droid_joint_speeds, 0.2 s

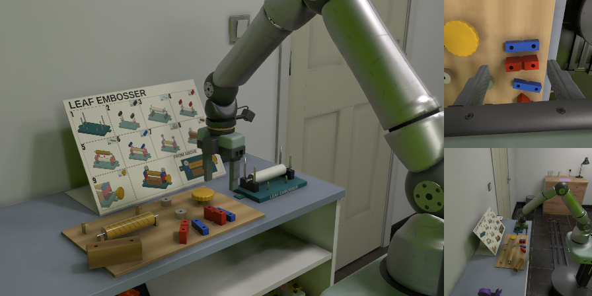R joints -5 33 -4 101 3 46 83, 563 12 106, 0 0 -100, -100 -10 0, 72. Torso joints 502. Base. Camera -312 778 576, 71 -63 -32, -66 -75 0

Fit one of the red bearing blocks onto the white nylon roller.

[-0.18, 0.09, 0.02, 0.14, -0.01, -0.24, 0.15, 0.35, 0.000, 0.000, 0.000, 0.00]
